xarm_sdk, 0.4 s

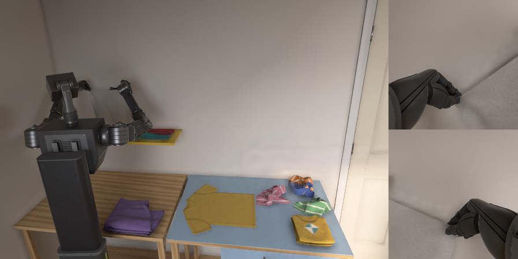R 735 -64 1487, 69 36 -63, 70 -10 71, 0, tips 12 31 106, 16 43 106, 3 44 107, -10 38 102, -23 40 92. L 770 184 1486, 65 -31 -69, -70 10 -71, 0, tips 12 -34 105, 20 -39 104, 4 -39 106, -10 -38 102, -23 -40 92. Base. Camera -1206 -642 1906, 93 4 -36, 3 -100 -5
right.set_servo_cartesian([734.8, -63.9, 1487.2, 131.6, -19.0, 101.9])
right.set_gripper_position(0)
right.move_thumb(11.7, 31.4, 106.2)
right.move_index(16.0, 43.0, 105.6)
right.move_middle(3.4, 43.6, 107.2)
right.move_ring(-10.4, 38.2, 102.2)
right.move_little(-23.5, 39.7, 92.0)
left.set_servo_cartesian([769.9, 184.3, 1486.0, -134.4, -8.7, -106.7])
left.set_gripper_position(0)
left.move_thumb(11.6, -34.5, 104.9)
left.move_index(20.2, -39.1, 104.5)
left.move_middle(3.7, -38.7, 105.8)
left.move_ring(-10.3, -37.7, 102.4)
left.move_little(-23.4, -40.2, 91.5)
base.move(0.0, 0.0, 0.0)

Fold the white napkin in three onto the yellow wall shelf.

right.set_servo_cartesian([734.8, -64.0, 1487.2, 131.6, -19.0, 101.9])
right.move_thumb(14.3, 53.6, 98.6)
right.move_index(16.5, 32.2, 101.8)
right.move_middle(3.8, 36.4, 103.7)
right.move_ring(-10.3, 38.5, 102.2)
right.move_little(-23.4, 40.0, 91.9)
left.set_servo_cartesian([770.1, 184.5, 1485.9, -134.4, -8.6, -106.7])
left.move_thumb(14.3, -51.4, 98.4)
left.move_index(16.2, -32.0, 101.8)
left.move_middle(3.8, -33.6, 103.7)
left.move_little(-23.4, -40.1, 91.5)
base.move(-0.1, 0.0, 0.0)
